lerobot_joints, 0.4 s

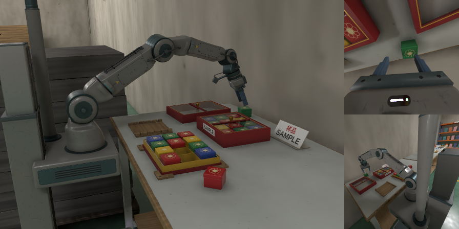R joints -2 53 13 55 -22 56 33, 799 78 87, 34 -9 -94, 25 97 0, 70. Torso joints 409. Base. Camera 21 -1240 453, 29 92 -27, 95 -31 -3
{"j1.pos": -2.5, "j2.pos": 52.9, "j3.pos": 13.0, "j4.pos": 54.6, "j5.pos": -22.3, "j6.pos": 55.5, "j7.pos": 32.8, "grip.pos": 64, "t1.pos": 409.3, "forward.pos": 0.0, "left.pos": 0.0, "turn_left.pos": 0.0}

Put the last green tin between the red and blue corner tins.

{"j1.pos": -3.7, "j2.pos": 59.0, "j3.pos": 14.9, "j4.pos": 43.6, "j5.pos": -21.9, "j6.pos": 59.9, "j7.pos": 27.0, "grip.pos": 64, "t1.pos": 409.4, "forward.pos": 0.0, "left.pos": 0.0, "turn_left.pos": 0.0}
